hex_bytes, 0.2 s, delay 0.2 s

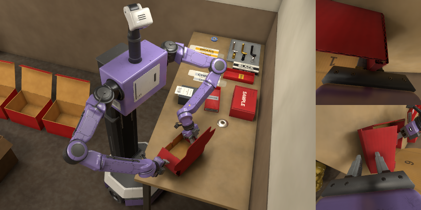R 63 1357 793, 46 74 50, 50 -68 54, 40. L 255 1417 976, 38 86 -34, 67 0 74, 13. Base. Camera 1440, 2 74 67, 100 -2 0

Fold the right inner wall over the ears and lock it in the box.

7DA8D789DA45743796681800800800800800800F55800800800
